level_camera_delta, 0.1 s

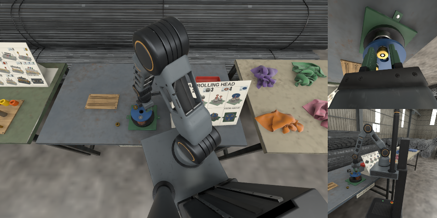R -102 686 368, 0 100 0, 54 0 -84, 34. Base. Head -20 63. Camera 800, 0 89 46, 100 0 0

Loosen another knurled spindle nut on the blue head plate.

R500499500500536500466 B500500500 E500499
